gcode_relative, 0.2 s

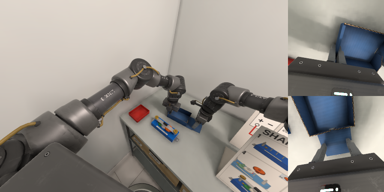R 608 -134 872, 2 12 -99, 97 -22 0, 64. L 630 47 865, 8 -1 -100, -22 -97 -1, 6. Base. Camera 127 34 1434, 69 31 -65, 40 -91 0

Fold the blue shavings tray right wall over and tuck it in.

T1 G91 G1 X-5.5 Y-21.6 Z-3.5 A-4.2 B0.8 C0.0 S100.2
T2 G91 G1 X0.0 Y0.0 Z0.0 A0.0 B0.0 C0.0 S0.0
